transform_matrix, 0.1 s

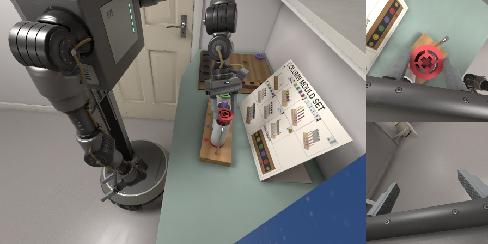R 16 -327 587, -71 -60 -37, -47 79 -39, 110. L 520 -148 1058, 24 -45 -86, -88 -48 1, 59. Base. Camera 447 -599 1487, -11 66 -74, 98 18 2
right matrix: -0.522 -0.470 -0.712 0.016 0.102 0.794 -0.600 -0.327 0.847 -0.386 -0.366 0.587; gripper: 0.110
left matrix: 0.420 -0.876 0.238 0.520 -0.754 -0.482 -0.446 -0.148 0.505 0.008 -0.863 1.058; gripper: 0.059
base: 0.000 0.000 0.000

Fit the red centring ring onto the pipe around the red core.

right matrix: -0.522 -0.470 -0.712 0.016 0.103 0.794 -0.600 -0.327 0.847 -0.386 -0.366 0.587
left matrix: 0.420 -0.876 0.239 0.520 -0.754 -0.483 -0.445 -0.148 0.505 0.007 -0.863 1.053; gripper: 0.053
